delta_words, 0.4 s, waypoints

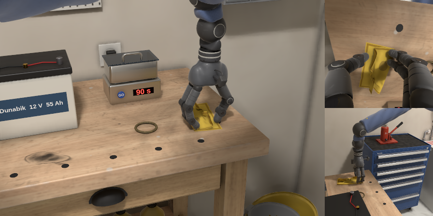R 113 523 1026, -3 100 -1, -94 -3 -33, 51, tips 0 -39 176, 15 35 178, -15 35 178. Camera 546, -1 43 90, 100 2 0

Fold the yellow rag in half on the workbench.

R up 15 tipaway 0 close 15t500507499i500497500m500496500
